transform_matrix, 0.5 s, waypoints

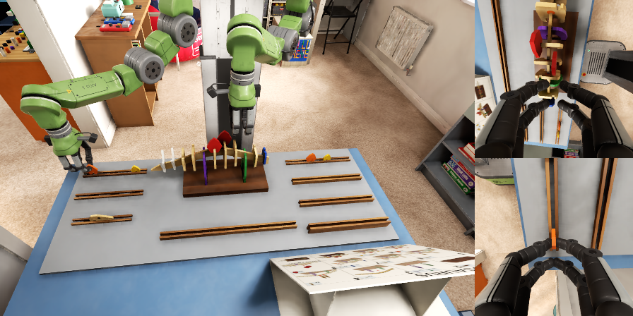R 404 -537 61, 0 0 -100, 100 -1 0, 0, tips 18 -7 146, 18 8 146, -18 4 146, -18 -6 146. L 436 -27 221, 7 -1 -100, -100 -4 -7, 15, tips 18 16 146, 18 -15 147, -18 -15 147, -18 14 147. Base. Camera 987 -115 698, -67 10 -74, 11 99 4
right matrix: 0.008 1.000 0.002 0.404 1.000 -0.008 0.000 -0.537 0.000 0.002 -1.000 0.061; gripper: 0.000; thumb: 0.018 -0.007 0.146; index: 0.018 0.008 0.146; middle: -0.018 0.004 0.146; ring: -0.018 -0.006 0.146
left matrix: 0.035 -0.997 0.073 0.436 -0.999 -0.036 -0.006 -0.027 0.008 -0.073 -0.997 0.221; gripper: 0.015; thumb: 0.018 0.016 0.146; index: 0.018 -0.015 0.147; middle: -0.018 -0.015 0.147; ring: -0.018 0.014 0.147
base: 0.000 0.000 0.000

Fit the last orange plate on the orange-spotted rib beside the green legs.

right matrix: 0.009 1.000 0.015 0.431 1.000 -0.009 0.002 -0.474 0.002 0.015 -1.000 0.109; thumb: 0.018 0.019 0.129; index: 0.018 -0.028 0.121; middle: -0.018 -0.030 0.120; ring: -0.018 0.029 0.120
left matrix: 0.017 -0.999 0.044 0.423 -1.000 -0.018 -0.003 0.092 0.004 -0.044 -0.999 0.186; gripper: 0.017; thumb: 0.018 0.017 0.146; index: 0.018 -0.017 0.147; middle: -0.018 -0.017 0.147; ring: -0.018 0.017 0.147
